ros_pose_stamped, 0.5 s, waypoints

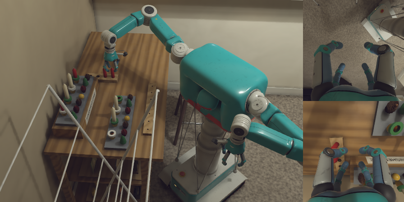R 332 -567 921, 1 1 -100, 100 5 1, 42, tips 0 -27 123, 27 0 123, 0 28 123, -27 0 123. L 306 337 963, -1 1 -100, 0 -100 -1, 70, tips 0 42 123, 41 0 123, 0 -41 123, -42 0 123. Base. Camera 1087 751 2100, -45 -56 -70, -78 63 0
right_pose: {position: {x: 0.3318, y: -0.5673, z: 0.9210}, orientation: {x: 0.691, y: 0.723, z: 0.005, w: 0.001}}
right_gripper: {position: 0.0416}
right_thumb: {thumb_x: 0.0000, thumb_y: -0.0272, thumb_z: 0.1228}
right_index: {index_x: 0.0271, index_y: 0.0000, index_z: 0.1227}
right_middle: {middle_x: 0.0000, middle_y: 0.0278, middle_z: 0.1229}
right_ring: {ring_x: -0.0272, ring_y: 0.0000, ring_z: 0.1228}
left_pose: {position: {x: 0.3057, y: 0.3374, z: 0.9635}, orientation: {x: -1.000, y: -0.001, z: 0.003, w: 0.003}}
left_gripper: {position: 0.0698}
left_thumb: {thumb_x: 0.0000, thumb_y: 0.0417, thumb_z: 0.1234}
left_index: {index_x: 0.0415, index_y: 0.0000, index_z: 0.1231}
left_middle: {middle_x: 0.0000, middle_y: -0.0415, middle_z: 0.1231}
left_ring: {ring_x: -0.0415, ring_y: 0.0000, ring_z: 0.1231}
base: {forward: 0.0000, left: 0.0000, turn_left: 0.000}

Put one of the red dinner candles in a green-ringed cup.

right_pose: {position: {x: 0.2924, y: -0.6383, z: 0.8910}, orientation: {x: 0.700, y: 0.714, z: 0.002, w: 0.002}}
right_thumb: {thumb_x: 0.0000, thumb_y: -0.0266, thumb_z: 0.1227}
right_index: {index_x: 0.0272, index_y: 0.0000, index_z: 0.1227}
right_middle: {middle_x: 0.0000, middle_y: 0.0279, middle_z: 0.1229}
right_ring: {ring_x: -0.0273, ring_y: 0.0000, ring_z: 0.1227}
left_pose: {position: {x: 0.3065, y: 0.3376, z: 0.9635}, orientation: {x: -1.000, y: 0.000, z: 0.000, w: 0.000}}
left_gripper: {position: 0.0703}
left_thumb: {thumb_x: 0.0000, thumb_y: 0.0421, thumb_z: 0.1236}
left_index: {index_x: 0.0421, index_y: 0.0000, index_z: 0.1235}
left_middle: {middle_x: 0.0000, middle_y: -0.0421, middle_z: 0.1235}
left_ring: {ring_x: -0.0421, ring_y: 0.0000, ring_z: 0.1235}
base: {forward: -0.0002, left: 0.0000, turn_left: 0.000}
